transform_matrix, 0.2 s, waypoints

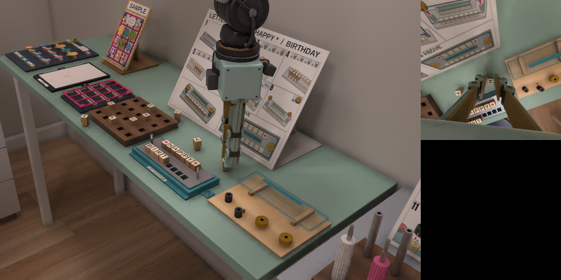R 896 -316 47, 0 0 -100, -52 -86 0, 24. Camera 269 -940 615, 57 64 -52, 76 -65 4
matrix: 0.855 -0.518 -0.001 0.896 -0.518 -0.855 -0.002 -0.316 0.001 0.002 -1.000 0.047; gripper: 0.024

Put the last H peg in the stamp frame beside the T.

matrix: 0.855 -0.518 0.000 0.897 -0.518 -0.855 -0.003 -0.316 0.001 0.002 -1.000 0.047; gripper: 0.013
